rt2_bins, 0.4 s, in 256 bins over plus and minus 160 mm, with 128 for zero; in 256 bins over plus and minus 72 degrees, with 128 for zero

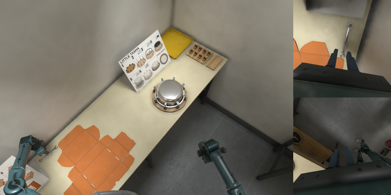R 459 -356 162, 0 0 -100, -94 -35 0, 18. L 382 655 79, -1 0 -100, 63 78 -1, 28. Base. Camera 159 -142 1381, 47 12 -88, 14 -99 -6

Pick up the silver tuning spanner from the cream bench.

0 128 128 128 128 128 128 212 132 134 99 128 128 128 191 128 128 128
